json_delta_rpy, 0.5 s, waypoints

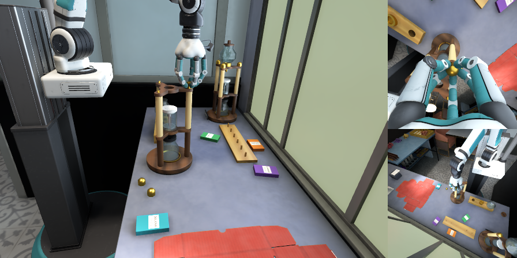R 479 -206 334, 0 0 -100, -38 -93 0, 21, tips 0 -19 146, 18 -6 146, 11 15 146, -10 16 147, -18 -6 146. Base. Camera 326 -981 531, 20 88 -43, 98 -20 4

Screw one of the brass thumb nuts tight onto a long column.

{"arm": {"position": {"x": -0.5, "y": 0.3, "z": 0.1}, "rotation": {"roll": 0.0, "pitch": 0.1, "yaw": -61.2}, "grip": 0.04, "thumb": {"thumb_x": 0.0, "thumb_y": 14.0, "thumb_z": -7.1}, "index": {"index_x": -17.0, "index_y": 6.0, "index_z": -10.0}, "middle": {"middle_x": -12.7, "middle_y": -16.1, "middle_z": -11.7}, "ring": {"ring_x": 11.0, "ring_y": -21.0, "ring_z": -14.0}, "little": {"little_x": 18.0, "little_y": 7.0, "little_z": -11.0}}, "base": {"forward": -0.1, "left": -0.2, "turn_left": 0.0}}
